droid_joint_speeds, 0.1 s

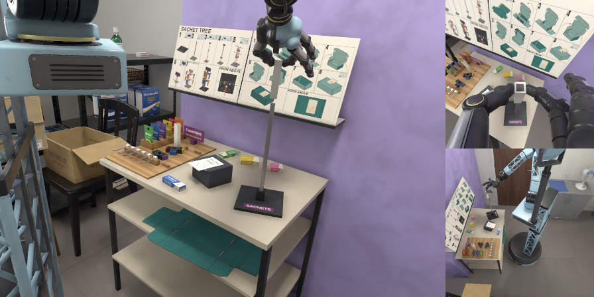R joints 71 48 72 136 5 2 15, 625 72 476, 48 60 -64, 79 -61 3, 15, tips 0 -20 175, 30 95 176, 0 19 177, -30 95 176. Torso joints 731. Base. Camera 112 -693 552, 39 84 -37, 92 -39 7

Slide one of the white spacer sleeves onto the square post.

[0.17, 0.07, 0.03, 0.07, -0.06, -0.02, -0.08, 1.00, 0.000, 0.000, 0.000, 0.000, 0.000, 0.000, 0.000, 0.000, 0.000, 0.000, 0.000, 0.000, -0.001, 0.000, 0.000, 0.00]
